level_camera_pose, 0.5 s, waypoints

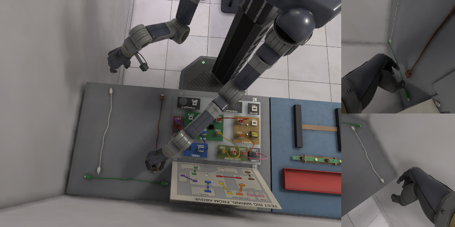R -215 982 449, -6 99 11, -92 -1 -39, 22, tips 15 21 124, 15 74 126, 6 44 74, -10 40 66, -21 39 60. L -68 1164 20, -6 77 -64, 100 0 -9, 22, tips 15 -21 124, 15 -73 125, 6 -43 74, -10 -40 66, -21 -40 59. Base. Camera 1206, 1 97 24, 100 -1 0
R446745362494599511408499461022t500500500i500500500m500500500r500500500l500500500 L483791255494577436600500491022t500500500i500500500m500500500r500500500l500500500 B500500500

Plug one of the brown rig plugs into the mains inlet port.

R446746362494599511408499462023t501500500m500500499 L483797255494575434600501492017t500497500i500504500m500500499l500500499
